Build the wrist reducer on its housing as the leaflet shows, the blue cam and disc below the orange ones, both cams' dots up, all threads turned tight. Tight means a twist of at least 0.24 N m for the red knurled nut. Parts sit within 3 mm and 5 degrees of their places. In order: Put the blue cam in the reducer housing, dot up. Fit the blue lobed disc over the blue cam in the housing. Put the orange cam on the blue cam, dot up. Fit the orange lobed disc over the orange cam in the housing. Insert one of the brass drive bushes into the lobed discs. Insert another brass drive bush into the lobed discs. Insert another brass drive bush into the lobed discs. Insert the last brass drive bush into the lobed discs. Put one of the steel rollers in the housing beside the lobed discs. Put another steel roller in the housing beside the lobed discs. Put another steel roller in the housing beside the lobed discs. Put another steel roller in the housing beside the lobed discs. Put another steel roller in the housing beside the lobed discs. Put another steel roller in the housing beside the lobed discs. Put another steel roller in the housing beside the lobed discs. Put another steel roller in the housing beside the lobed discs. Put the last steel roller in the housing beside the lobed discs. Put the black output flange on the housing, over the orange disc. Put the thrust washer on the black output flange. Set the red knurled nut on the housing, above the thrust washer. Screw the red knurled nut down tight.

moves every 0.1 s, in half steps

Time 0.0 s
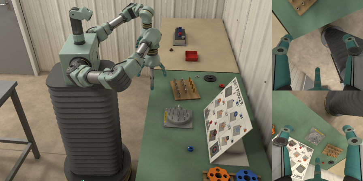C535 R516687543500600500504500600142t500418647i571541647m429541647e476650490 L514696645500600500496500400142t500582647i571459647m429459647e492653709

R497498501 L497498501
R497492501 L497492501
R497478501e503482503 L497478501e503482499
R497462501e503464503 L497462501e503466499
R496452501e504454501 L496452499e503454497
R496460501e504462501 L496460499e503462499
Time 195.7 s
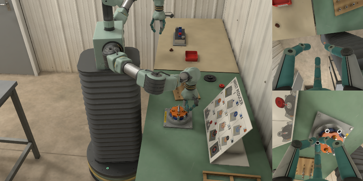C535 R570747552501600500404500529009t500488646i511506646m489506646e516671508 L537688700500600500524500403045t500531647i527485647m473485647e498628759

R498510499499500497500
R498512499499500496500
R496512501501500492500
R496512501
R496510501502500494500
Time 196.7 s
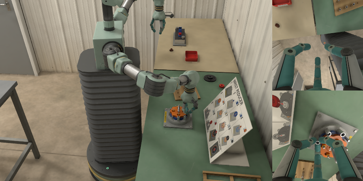C535 R570753552502600500404502529009t500488646i511506646m489506646e517674509 L537688700500600500524500403045t500531647i527485647m473485647e498628759

hold
hold
Rt500506497i493496496m507495496
R498496499500498500500t500501500i499500500m501500500
Rt500499500i501501500m499501500
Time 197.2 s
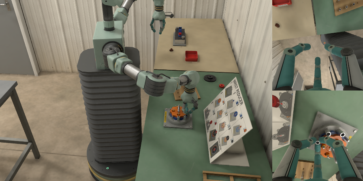C535 R570753552501600500404501529011t500487647i512507647m489507647e517674509 L537688700500600500524500403045t500531647i527485647m473485647e498628759

R497494501t500497500i502501500m498501500
R497478501t500496499i503501499m497501499
R498458506t500501500i499499500m501499500
R498442518501500503500t500496500i504502500m496502500
R494442538
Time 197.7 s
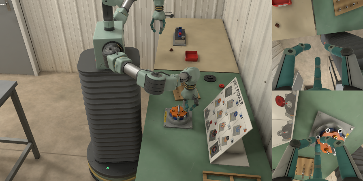C535 R570746553501600500404501529017t500483646i514508646m486508647e517671509 L537688700500600500524500403045t500531647i527485647m473485647e498628759

R491458568499498502500
R490478598499496502500t500498500i502502500
R489492618i501501500m499501500e565490561
R488498630500496500500e570494571
R486500634500496500500e573500580
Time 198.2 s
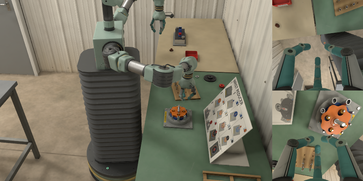C535 R568743575500600500404500526024t500480646i517510646m483510647e527668518 L537688700500600500524500403045t500531647i527485647m473485647e498628759

R484500636
R484498636500496500500
R484500636501496498500
R485502634500496500500
R486500634502496501500
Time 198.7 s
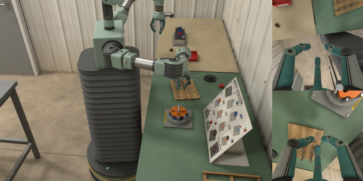C535 R566743605500600499403500524024t500480646i517510646m483510647e541669538 L537688700500600500524500403045t500531647i527485647m473485647e498628759

R488500629502496501500
R487500620
R489510599501496498500
R489522574
R494536544
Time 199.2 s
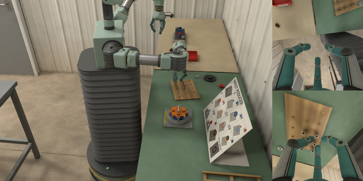C535 R564746627500600499402500521024t500480646i517510646m483510647e550672559 L537688700500600499524499403045t500531647i527485647m473485647e498628759

R496540520
R498530506
hold
R498502499
hold
hold
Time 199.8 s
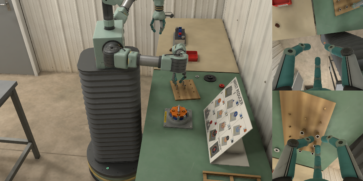C535 R564751629500600500402500521024t500480646i517510646m483510647e551677562 L537688700500600499524499403045t500531647i527485647m473485647e498628759

hold
hold
R497498495
hold
R497498495
hold
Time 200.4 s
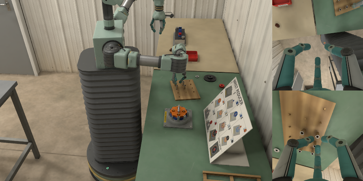C535 R564751629500600500402500521024t500480646i517510646m483510647e551677562 L537688700500600499524499403045t500531647i527485647m473485647e498628759

hold
R498512499500492500500
R498526499500484500500
R498536499500484500500
R499536497
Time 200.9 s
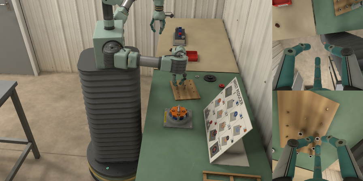C535 R564755629500600500401500514024t500480646i517510646m483510647e551679562 L537688700500600499524499403045t500531647i527485647m473485647e498628759

R499530497
R499524497t500504500i497498500m503498500
Rt500505500i496498500m504497500
R499504497502498501500t500505500i496498500m504497500
Rt500505500i496498500m505497500
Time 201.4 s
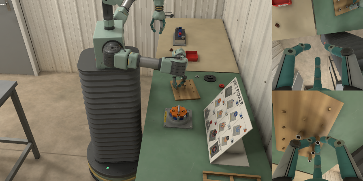C535 R564760629500600500401500513015t500485646i514508646m487507647e550682563 L537688700500600499524499403045t500531647i527485647m473485647e498628759

R497498497500498500500t500505500i496498500m505498500
R496498499500498500500t500505500i496497500m505497500
R496494499t500502499i498499499m503498498
R499478497t500505497i493496496m508495495
R499460496t500509494i488493492m513492491
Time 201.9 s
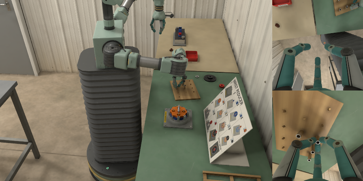C535 R564758629500600500401500512010t500488647i512507647m489506647e550682562 L537688700500600499524499403045t500531647i527485647m473485647e498628759

R500442487t500511494i486492491m514492491
R499436477t500509496i489494494m511493494
R501444452500494500500t500507497i491495495m509495495
R503458425500488500500
R507470399500480500500
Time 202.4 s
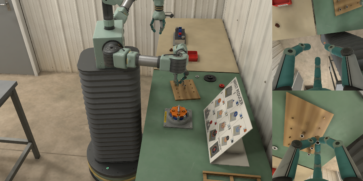C535 R565748620500600500400500507009t500488646i511506646m489506646e549673555 L537688700500600499524499403045t500531647i527485647m473485647e498628759

R508476383500478500500
R509478373500476500500
R508480370500478500500
R508480370500476500500
R509480373498476499500
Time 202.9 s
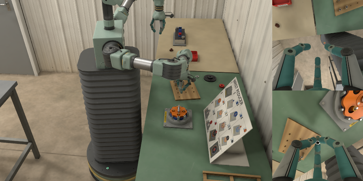C535 R567743593500600501401500490009t500488646i511506646m489506646e539668533 L537688700500600499524499403045t500531647i527485647m473485647e498628759

R509478373498476499500
R509480375500478500500
R509480381500478500500
R508486391500476500500
R505500413498482499500
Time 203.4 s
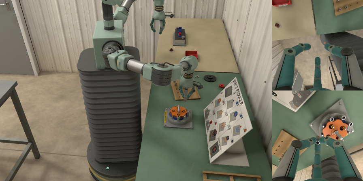C535 R569740568500600501404500473009t500488646i511506646m489506646e525665516 L537688700500600500524500403045t500531647i527485647m473485647e498628759

R504518436498488499500
R501534463
R502540480
R500530494
Ri492496496m509494495
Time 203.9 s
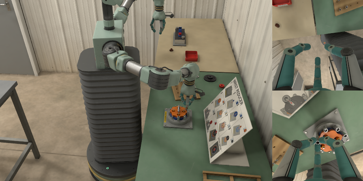C535 R570747561500600500405500469009t500488646i511506646m489506646e521668513 L537688700500600500524500403045t500531647i527485647m473485647e498628759

hold
R496498501
hold
hold
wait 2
R499498504
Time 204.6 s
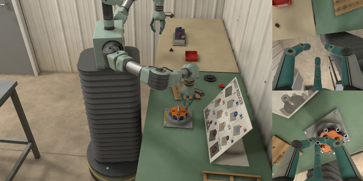C535 R570747561500600500405500469009t500488646i511506646m489506646e521668513 L537688700500600500524500403045t500531647i527485647m473485647e498628759

hold
hold
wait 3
R498500499
R500504500
R500508500501500498500
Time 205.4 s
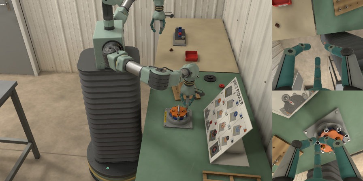C535 R570747561500600500405500469009t500488646i511506646m489506646e522668513 L537688700500600500524500403045t500531647i527485647m473485647e498628759

R497510501e503504503
R496512501503500497500e497504497
R494512500504500495500
R496510501504500493500
R496510499
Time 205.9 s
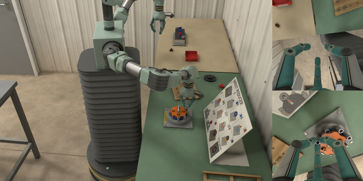C535 R570751561503600502405503469009t500488646i511506646m489506646e521670512 L537688700500600500524500403045t500531647i527485647m473485647e498628759

R498510499500500500500
R500510500496500505500
R499508502496500507500
hold
hold
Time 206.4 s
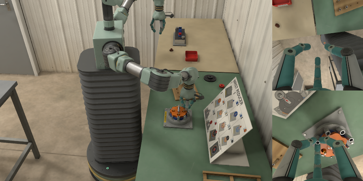C535 R570753561501600500405501469009t500488646i511506646m489506646e522671513 L537688700500600500524500403045t500531647i527485647m473485647e498628759

hold
hold
Rt500504498i496497498m504497498
Rt500501500i499500500m501500500
R497498501500498500500t500498500i501501500m499501500
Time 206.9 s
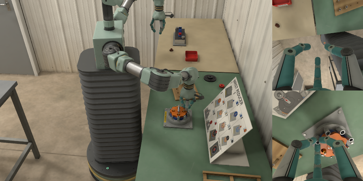C535 R570753561501600500405501469010t500488647i512506646m489506647e522671513 L537688700500600500524500403045t500531647i527485647m473485647e498628759

R497494501t500497500i502501500m498501500
R497476501t500496499i503502499m497502499
R499456504t500501500i500500499m500500499
R500442519t500496500i503502500m496502500
R502444540499498502500m496502500
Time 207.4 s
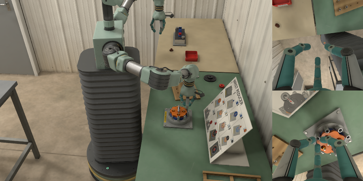C535 R570749561501600500405501469016t500485646i514508646m486508646e522668513 L537688700500600500524500403045t500531647i527485647m473485647e498628759

R505460575t500496500i503502501
R509478604499496502500
R512492626500496500500
R514498635500496500500
R512500638500496500500
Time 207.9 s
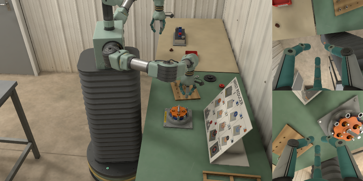C535 R573743583500600500406500466024t500480647i517510647m483510646e534666527 L538688700500600500524500403045t500531647i527485647m473485647e498628759

R511500638500496500500
R511500638500496500500
R511500636501496498500
R512500634501496498500
R512500626503496499500
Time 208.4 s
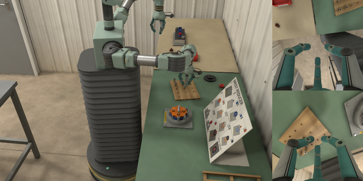C535 R576743613500600499407500463024t500480647i517510647m483510646e547667551 L537688700500600500524500403045t500531647i527485647m473485647e498628759

R509510604502496501500
R507522578
R502536547
R501542523
R498532508
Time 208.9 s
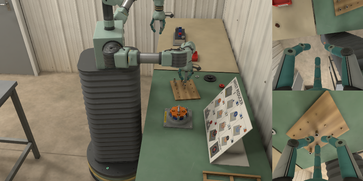C535 R578749630499600500408499462024t500480647i517510647m483510646e551672566 L537688700500600499524499403045t500531647i527485647m473485647e498628759

hold
hold
hold
hold
hold
R499496496
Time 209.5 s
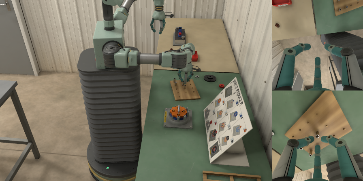C535 R578751630500600500408500462024t500480647i517510647m483510646e552674567 L537688700500600499524499403045t500531647i527485647m473485647e498628759

hold
hold
hold
hold
R499512497
R499526497
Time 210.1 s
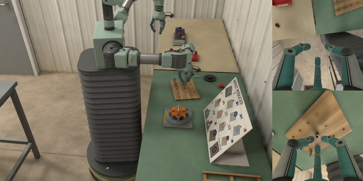C535 R578752630500600500408500462024t500480647i517510647m483510646e552674567 L537688700500600499524499403045t500531647i527485647m473485647e498628759

R499538497
R498536499
R496532499
R496524499t500504500i496498500m503498500
Rt500505500i495497500m504498500
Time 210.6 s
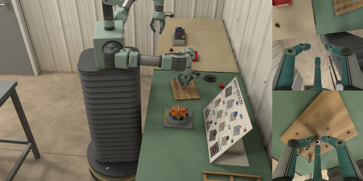C535 R578759630500600500408500462022t500481647i516510647m483509646e552679568 L537688700500600499524499403045t500531647i527485647m473485647e498628759

Rt500505500m504498500
R499498497501498498500t500505500i495497500m504498500
Rt500505500i495497500m504498500
Rt500505500i495497500m504498500
R497494497500498500500t500502498i496497497m503498498
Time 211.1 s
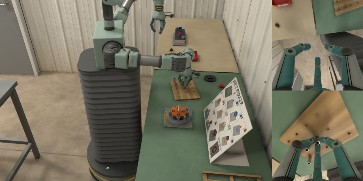C535 R578760630500600500408500461011t500488648i511507648m487507647e552679568 L537688700500600499524499403045t500531647i527485647m473485647e498628759

R497478497t500506496i491494494m508495495
R497456495500500500500t500510494i486492491m513493492
R496438486t500511494i486492491m513493492
R490434472500502500500
R485444443
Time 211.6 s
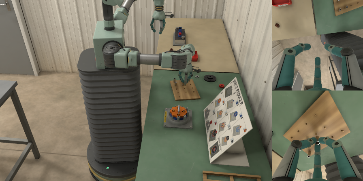C535 R577750627500600500408500461009t500488646i510506646m488506646e551673565 L537688700500600499524499403045t500531647i527485647m473485647e498628759

R479458416t500510495
R475470389
R471474375e463472394
R469476368
R467476368
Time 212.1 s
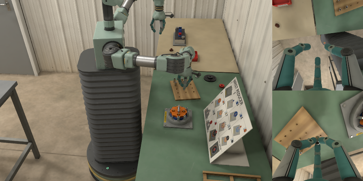C535 R572744603501600500408501461009t500488646i510506646m488506646e544667544 L537688700500600499524499403045t500531647i527485647m473485647e498628759

R467476368
R467476368
R469478373
R471482381
R476498404
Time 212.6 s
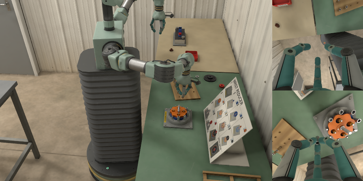C535 R566740578500600501408501461009t500488646i510506646m488506646e529663520 L537688700500600499524499403045t500531647i527485647m473485647e498628759

R481514429
R489534456
R493540477
R496532492
hold
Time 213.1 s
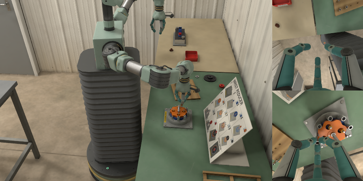C535 R563746568500600500408500461009t500488646i510506646m488506646e523667514 L537688700500600500524500403045t500531647i527485647m473485647e498628759

hold
hold
hold
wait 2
R499498502
hold
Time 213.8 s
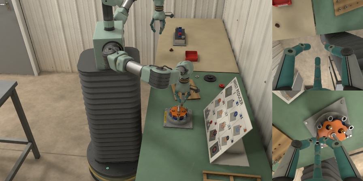C535 R563747568500600500408500461009t500488646i510506646m488506646e523667514 L537688700500600500524500403045t500531647i527485647m473485647e498628759

hold
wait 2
R497500501498500499500
R499502502496500501500
R499506502
R500508500
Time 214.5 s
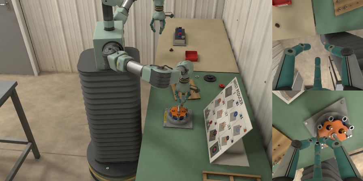C535 R564748568500600499408499461009t500488646i510506646m488506646e524667515 L537688700500600500524500403045t500531647i527485647m473485647e498628759

R498510499
R496512499503500499500
R494512498505500497500
R496510499508500496500
R496510499
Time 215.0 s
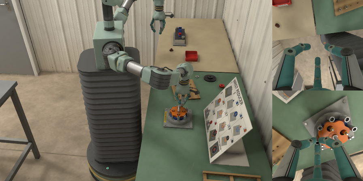C535 R563750568500600500408500461009t500488646i510506646m488506646e523669514 L537688700500600500524500403045t500531647i527485647m473485647e498628759

R498510499500500500500
R497510501493500502500
R499508502
hold
R497500501497500501500
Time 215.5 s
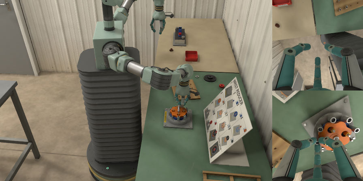C535 R564753568500600499408499461008t500488646i510506646m488506646e524670515 L537688700500600500524500403045t500531647i527485647m473485647e498628759

hold
Ri487492492m512492493
Ri488493492
Rt500505498i494496497m506496497
Rt500499500i500500501m500501500
